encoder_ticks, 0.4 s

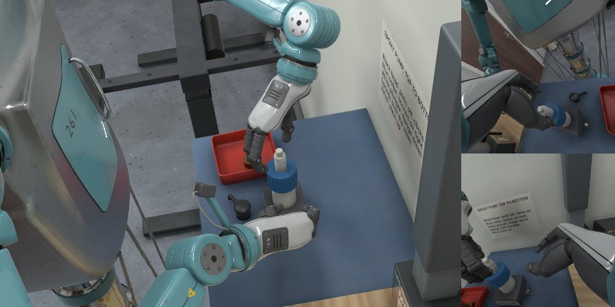R joints 14 51 -49 124 4 -36 111, 409 -107 172, 22 79 -57, 96 -27 0, 16, tips 16 25 125, 15 68 125, 6 44 74. L joints 71 16 -80 73 107 -84 -84, 399 20 182, 0 0 -100, 74 67 0, 61, tips 15 -9 124, 21 -84 126, 4 -85 126. Torso joints 526. Camera 337 -719 955, -1 70 -72, 98 -12 -13
2209,2627,1493,3463,2089,1642,3315,16,16,25,125,15,68,125,6,44,74,2857,2228,1139,2881,3269,1092,1087,61,15,-9,124,21,-84,126,4,-85,126,526

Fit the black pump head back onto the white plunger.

2210,2628,1493,3464,2090,1641,3315,16,16,25,125,15,68,125,6,44,74,2762,2338,1098,3074,3176,1268,1250,61,16,-9,124,21,-85,125,4,-85,126,525
